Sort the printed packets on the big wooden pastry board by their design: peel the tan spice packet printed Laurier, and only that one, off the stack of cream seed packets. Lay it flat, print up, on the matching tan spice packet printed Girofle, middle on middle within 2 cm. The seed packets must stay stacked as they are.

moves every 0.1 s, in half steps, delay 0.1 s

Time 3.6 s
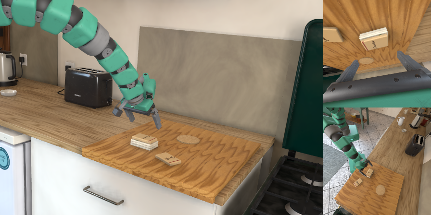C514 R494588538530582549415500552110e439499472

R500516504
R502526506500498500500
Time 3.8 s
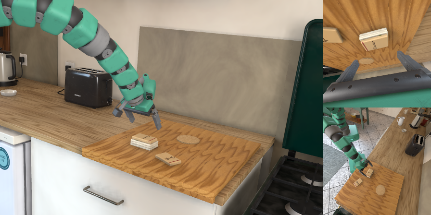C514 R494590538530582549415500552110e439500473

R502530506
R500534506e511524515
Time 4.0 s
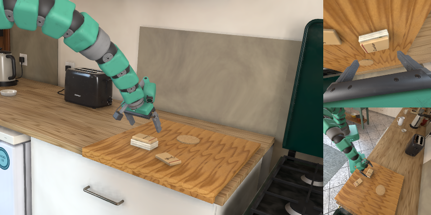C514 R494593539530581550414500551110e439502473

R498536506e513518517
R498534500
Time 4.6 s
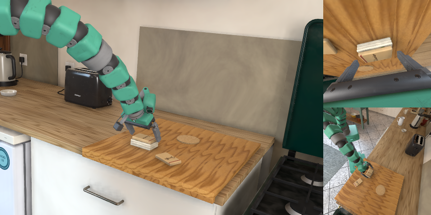C514 R495602540529582550414500550110e442509476

hold
R498498500500500500463
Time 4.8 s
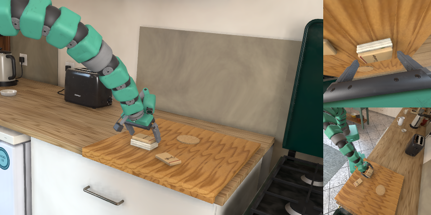C514 R494602540529582550414500550110e442509476

R498498500
hold
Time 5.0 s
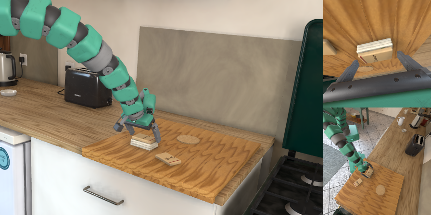C514 R494602540529582550414500550110e442509476

hold
hold
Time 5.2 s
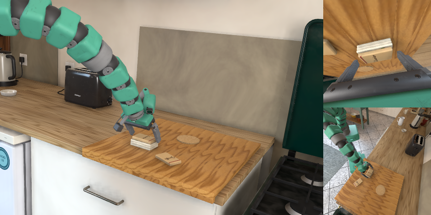C514 R494602540529582550414500550099e442509476

hold
hold
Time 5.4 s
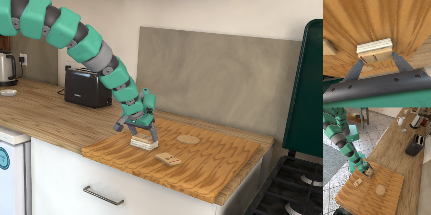C514 R494602540529582550414500550083e442509476

hold
hold
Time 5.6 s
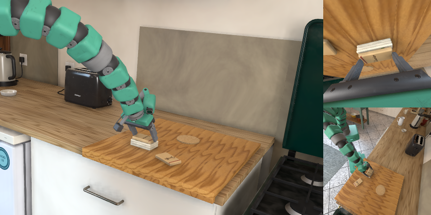C514 R494602540529582550414500550083e442509476

hold
R500488498
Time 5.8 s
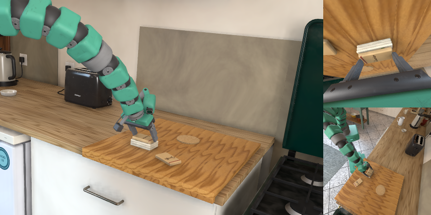C514 R494602540529582550414500550083e442509476

R502476494
R514462479500506500500
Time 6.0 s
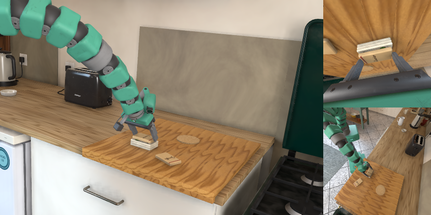C514 R495601540529582550414500550083e442509476

R529454462500512500500
R543460443500518500500
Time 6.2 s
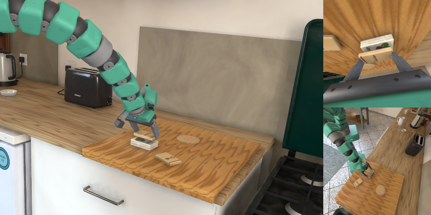C514 R497597537531582549415500553083e441506475

R552474432500524500500
R556488426500528500500
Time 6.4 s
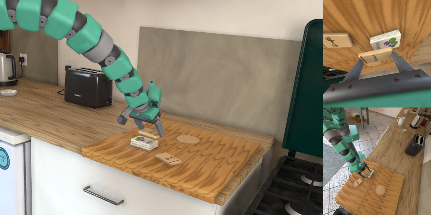C514 R501593531534582547419500559083e442503472

R556496424500528500500
R554504426500528500500
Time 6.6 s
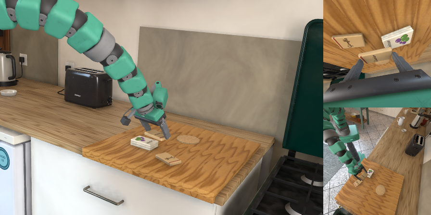C514 R509593521539582542427499569083e444502467

R548512434500526500500
R534514453498520498500
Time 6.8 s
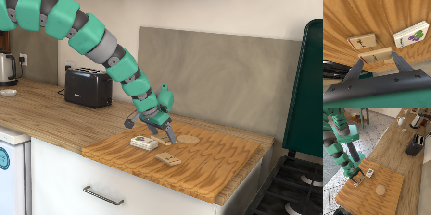C514 R513594515542582540433499574083e445502466

R523512470498512498500
R509506487
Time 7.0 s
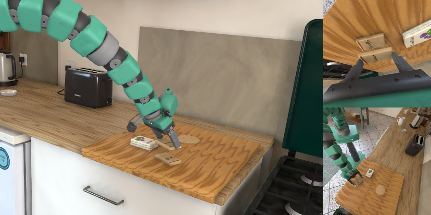C514 R516595510545582536437500578083e446503464

R502502494500502500500
R500498498
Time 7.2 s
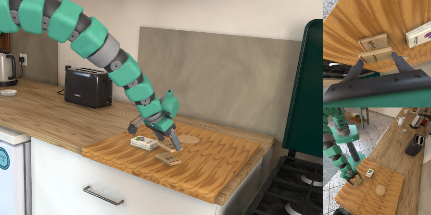C514 R517596510545582536438500579083e447504464

hold
R498498500
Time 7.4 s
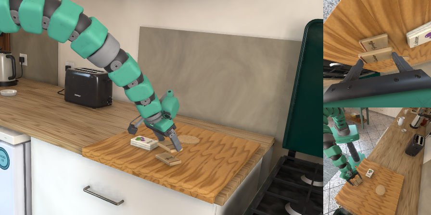C514 R517596509545582536439499579083e447504464

R498508498
R496520498
